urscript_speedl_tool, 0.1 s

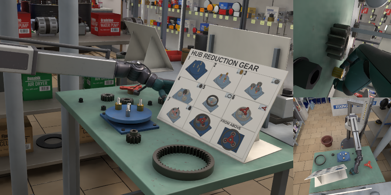R 151 460 1397, 50 55 -67, 80 0 60, 11, tips 15 26 122, 15 67 123, 6 36 87, -9 32 79, -18 32 70. Base. Camera 480, 1 30 95, 100 -5 0

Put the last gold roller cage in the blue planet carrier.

speedl(in_tool([0.000, 0.000, 0.000, 0.00, 0.00, 0.00]), a=5)
rq_move(244)
set_thumb([0.001, 0.017, 0.000])
set_index([0.000, 0.000, 0.000])
set_middle([0.000, 0.000, 0.000])
set_ring([0.000, 0.000, 0.000])
set_little([0.000, 0.000, 0.000])
set_base([0.000, 0.000, 0.00])
